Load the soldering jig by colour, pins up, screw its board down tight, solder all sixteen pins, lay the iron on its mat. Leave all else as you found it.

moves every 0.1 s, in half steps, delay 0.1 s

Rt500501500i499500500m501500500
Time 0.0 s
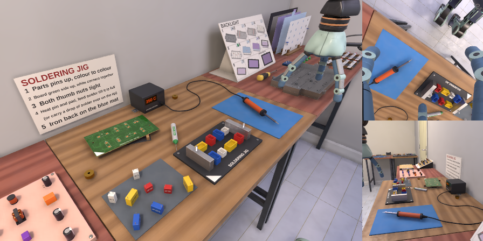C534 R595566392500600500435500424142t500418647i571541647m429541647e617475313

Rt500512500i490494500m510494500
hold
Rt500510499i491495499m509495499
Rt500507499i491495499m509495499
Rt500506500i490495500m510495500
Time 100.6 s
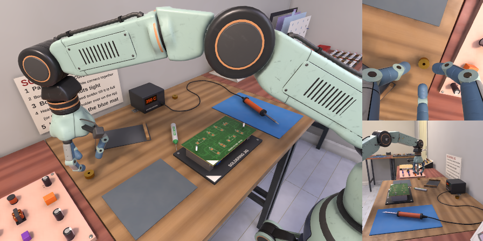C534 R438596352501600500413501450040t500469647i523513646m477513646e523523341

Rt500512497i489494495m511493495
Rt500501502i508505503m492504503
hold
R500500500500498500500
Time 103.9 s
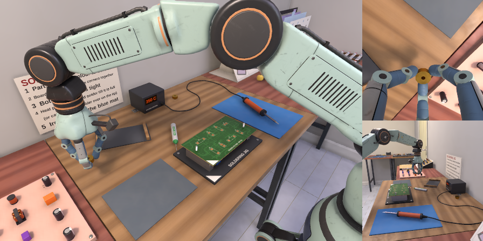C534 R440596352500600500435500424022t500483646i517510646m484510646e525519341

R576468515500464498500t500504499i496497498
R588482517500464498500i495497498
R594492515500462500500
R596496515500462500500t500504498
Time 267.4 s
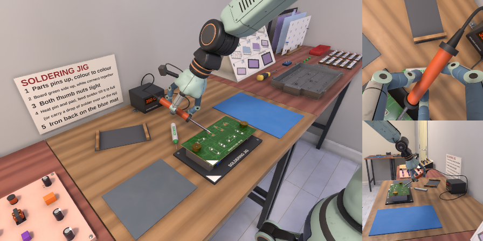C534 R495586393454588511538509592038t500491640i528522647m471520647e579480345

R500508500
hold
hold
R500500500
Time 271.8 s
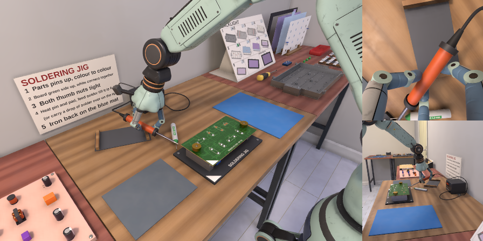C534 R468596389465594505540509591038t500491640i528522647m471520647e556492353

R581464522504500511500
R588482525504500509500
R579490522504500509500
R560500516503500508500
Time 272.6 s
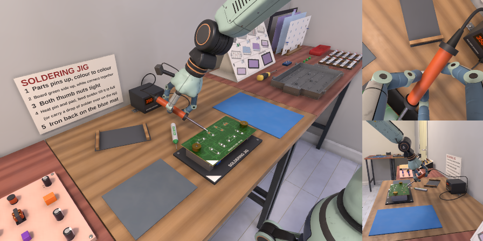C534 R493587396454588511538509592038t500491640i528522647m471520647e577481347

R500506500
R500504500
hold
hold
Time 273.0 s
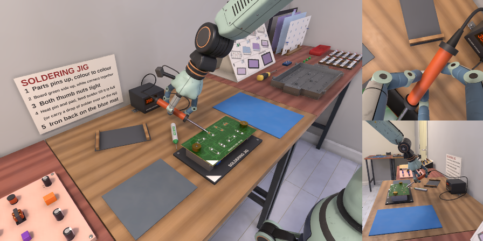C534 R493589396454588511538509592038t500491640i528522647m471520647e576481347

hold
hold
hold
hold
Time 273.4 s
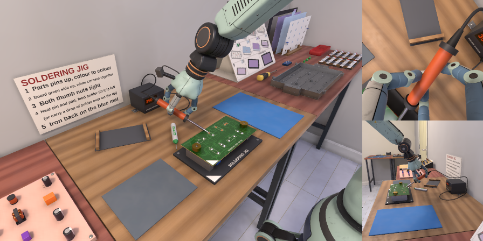C534 R493589396454588511538509592038t500491640i528522647m471520647e576481347

hold
hold
hold
hold
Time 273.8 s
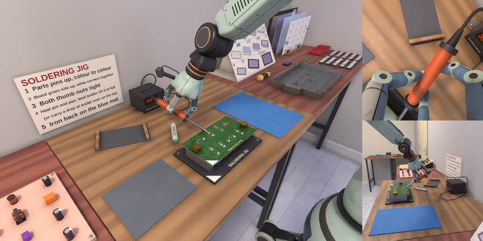C534 R493589396454588511538509592038t500491640i528522647m471520647e576481347

hold
hold
hold
hold
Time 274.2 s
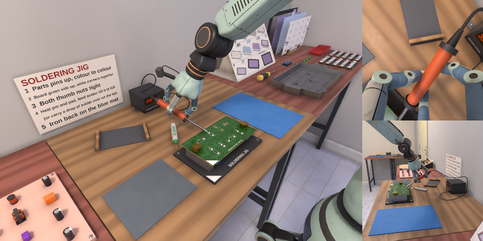C534 R493589396454588511538509592038t500491640i528522647m471520647e576481347

R496490499500500500500
R485482497500500498500
R457486489497500494500
R427498481496500491500
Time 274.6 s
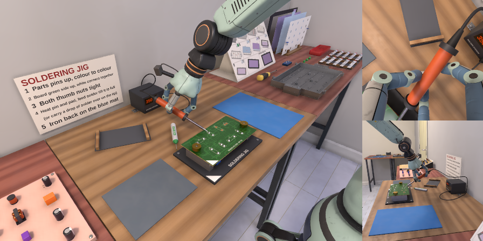C534 R492587396454588511539509592038t500491640i528522647m471520647e576481347

R408508476496500491500
R406516474494500491500
R427540481494500491500
R451562489494500491500
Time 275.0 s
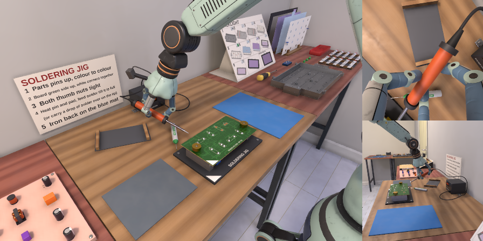C534 R474588391461592507539509591038t500491640i528522647m471520647e564487351

R475562494497500492500
R492550499497500494500
R500532500
R500518502
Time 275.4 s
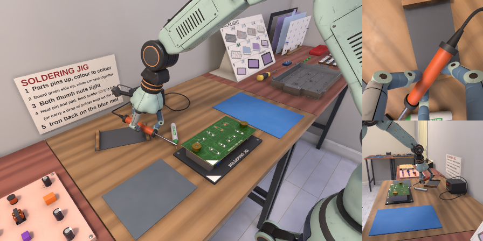C534 R467601389468595504540509591038t500491640i528522647m471520647e553495355

R500510500500500500500
R500506500
R500504500
hold
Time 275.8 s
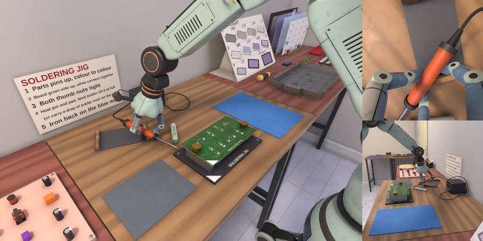C534 R467603389468595504540510591038t500491640i528522647m471520647e552496355

hold
hold
hold
hold
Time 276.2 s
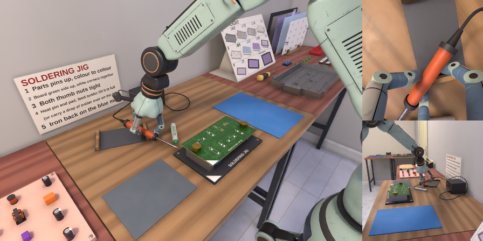C534 R467604389468595504540510591038t500491640i528522647m471520647e552496355

hold
hold
hold
R500486500
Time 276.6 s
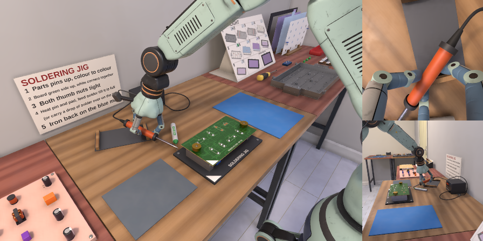C534 R467604389468595504540510591038t500491640i528522647m471520647e552496355

R502468500501500504500
R510440500503500506500
R525422504505500507500
R555438512504500509500
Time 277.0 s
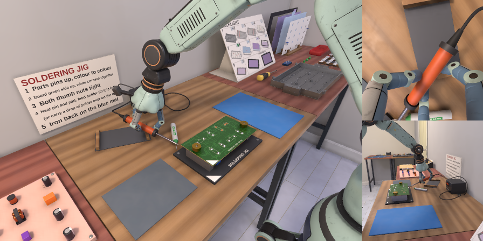C534 R468597389466594505540510591038t500491640i528522647m471520647e556493354

R582468524504500509500
R595484530504500509500
R594488528505500507500
R590490526505500507500
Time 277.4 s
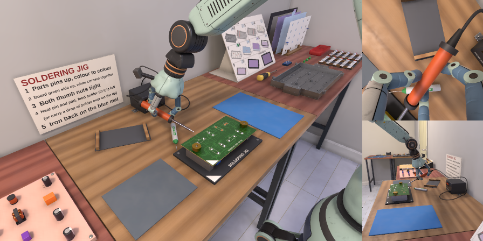C534 R483588394459591508539510591038t500491640i528522647m471520647e570484349

R582494524503500506500
R562502517503500506500
R539510511
R519512507
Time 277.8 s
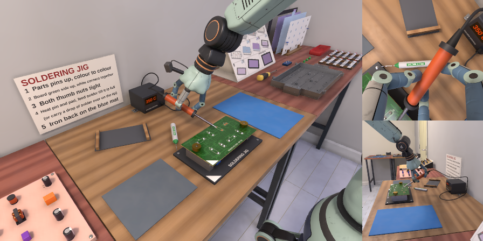C534 R500586398454588510539509592038t500491640i528522647m471520647e580479345

R509510503
R502508500
R500506500500500500500
hold
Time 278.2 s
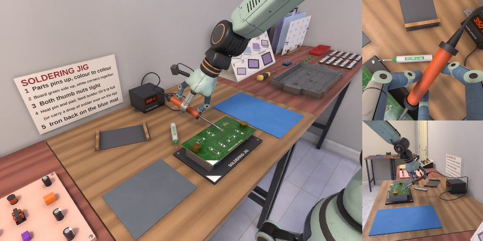C534 R503588399454588511539509592038t500491640i528522647m471520647e580479345

hold
hold
hold
hold
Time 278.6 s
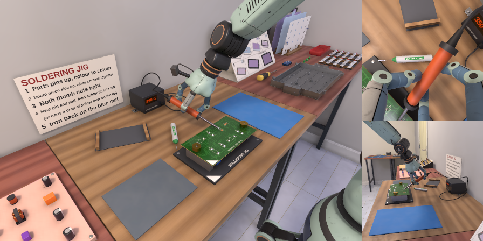C534 R503589399454588511539509592038t500491640i528522647m471520647e580480346

hold
hold
hold
hold
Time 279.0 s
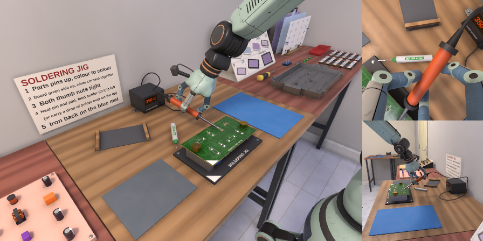C534 R503589399454588511539509592038t500491640i528522647m471520647e580480346

hold
hold
hold
hold
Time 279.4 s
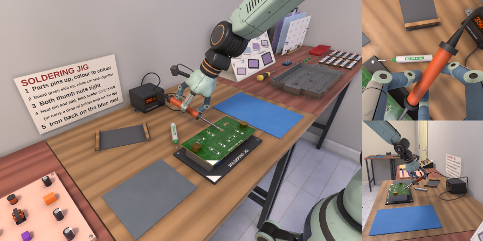C534 R503589399454588511539509592038t500491640i528522647m471520647e580480346

hold
hold
R496490499
R485480495
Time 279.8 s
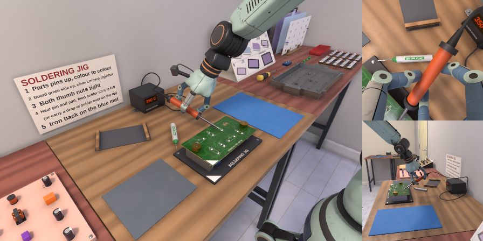C534 R503589399454588511539509592038t500491640i528522647m471520647e580480346

R457484487497500496500
R427496479497500492500
R408506476497500492500
R406508472497498492500
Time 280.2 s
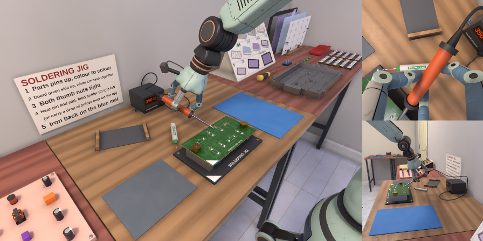C534 R494586397457590509539509592038t500491640i528522647m471520647e577481347

R404510473497500492500
R408514474495500493500
R427536479495500493500
R451558487497500492500
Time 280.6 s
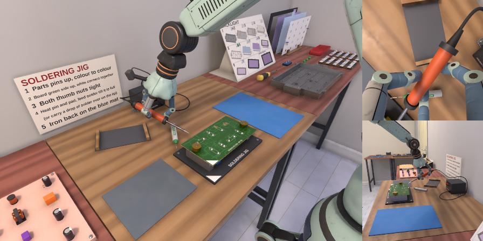C534 R476588392462592507539509591038t500491640i528522647m471520647e563488351

R477560494497500494500
R494550499497500496500
R500532500
R500518500
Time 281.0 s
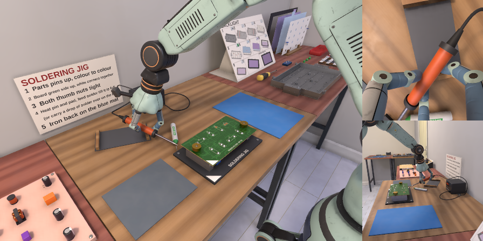C534 R467601389468595504540509591038t500491640i528522647m471520647e553495355

R500510500
R500506500
R500504500
hold
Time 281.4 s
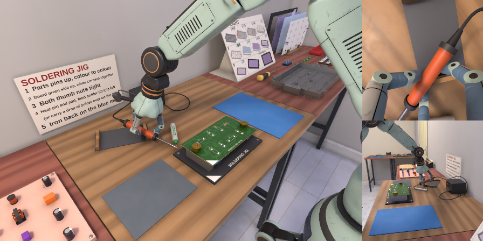C534 R467604389468595504540509591038t500491640i528522647m471520647e552496355

hold
hold
hold
hold
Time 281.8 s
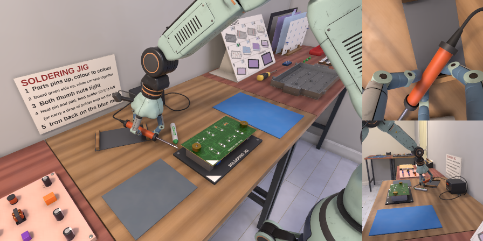C534 R467604389468595504540509591037t500491640i528522647m471520647e552496355

hold
hold
hold
R500482500500500502500
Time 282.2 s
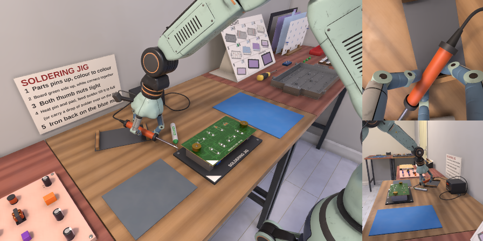C534 R467604389468595504540509591037t500491640i528522647m471520647e552496355

R504462501501500504500
R519436507503500508500
R539420513506500511500
R566440529506500511500
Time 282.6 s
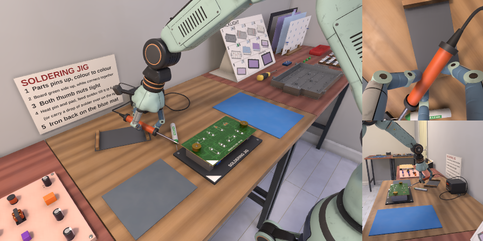C534 R468598389466594505540510591038t500491640i528522647m471520647e557492353

R589470541504500509500
R598486545504500509500
R593490544504500509500
R577496535505500507500
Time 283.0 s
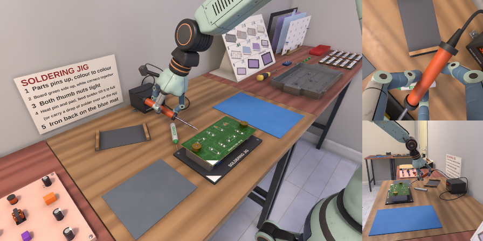C534 R486587397458590508539510592038t500491640i528522647m471520647e571483350

R555504525505500503500
R531510515502500502500
R513514506
R504512501
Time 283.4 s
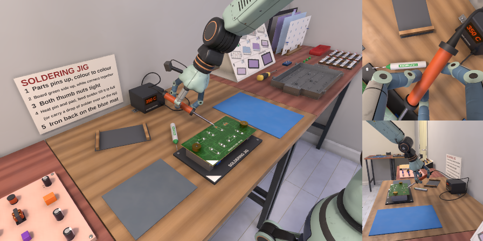C534 R499587403454588511538509592038t500491640i528522647m471520647e578481348

R500508500
R500504500
hold
hold
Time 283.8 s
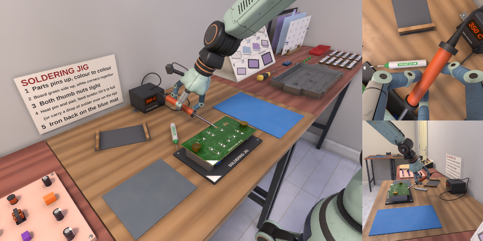C534 R499589403454588511539509592038t500491640i528522647m471520647e577481349

hold
hold
hold
hold
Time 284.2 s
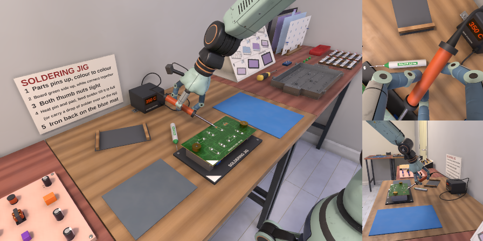C534 R499589403454588511539509592038t500491640i528522647m471520647e577481349

hold
hold
hold
R500500500500500502500
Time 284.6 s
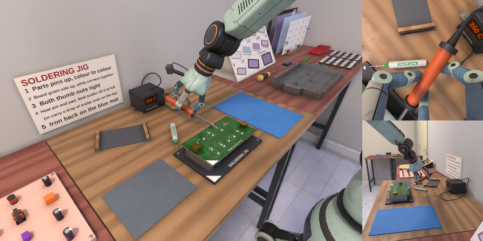C534 R499589403454588511539509592038t500491640i528522647m471520647e577481349

hold
hold
hold
hold
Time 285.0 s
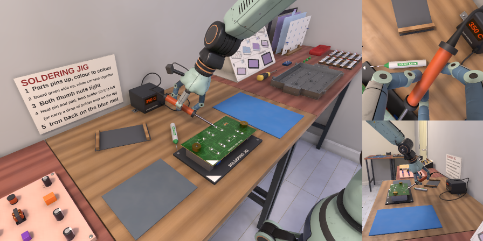C534 R499589403454588511539509592038t500491640i528522647m471520647e577481349

R493488497500500500500
R482478491500500498500
R449486477497500494500
R418498464496500491500
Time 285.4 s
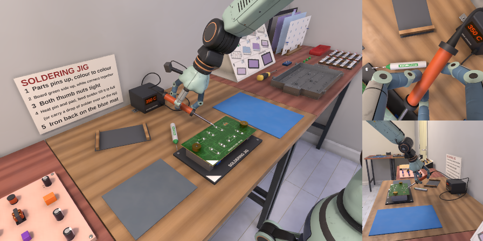C534 R498588403454588511539509592038t500491640i528522647m471520647e577481348

R401508457496498491500
R400514455494498491500
R407528458494500491500
R421544466494502491500
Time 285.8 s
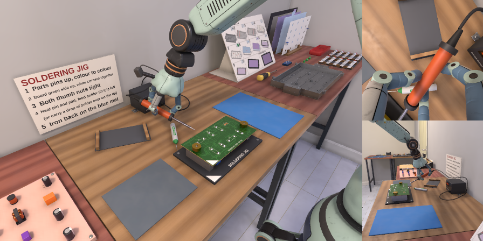C534 R478588394461592507539509592038t500491640i528522647m471520647e566486351

R451558478495500493500
R482560493497500494500
R498544500
R502528502
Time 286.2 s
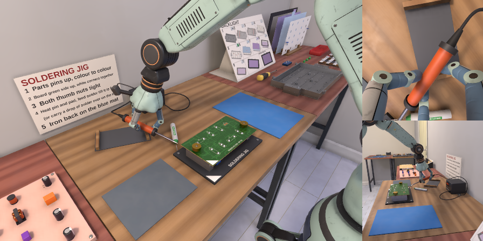C534 R467600389468594505540509591038t500491640i528522647m471520647e553494354

R502516502500500500500
R500508500
R500504500
hold
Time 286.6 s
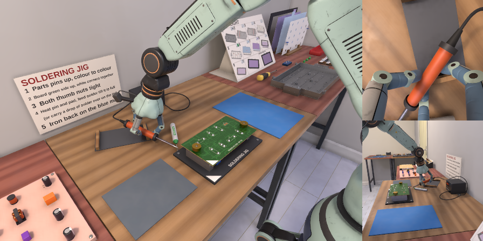C534 R467604389468595504540509591038t500491640i528522647m471520647e552496355

hold
hold
hold
hold
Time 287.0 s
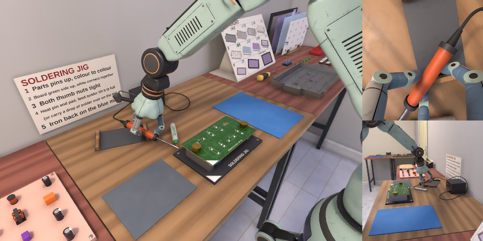C534 R467604389468595504540509591038t500491640i528522647m471520647e552496355

hold
hold
hold
R500484500
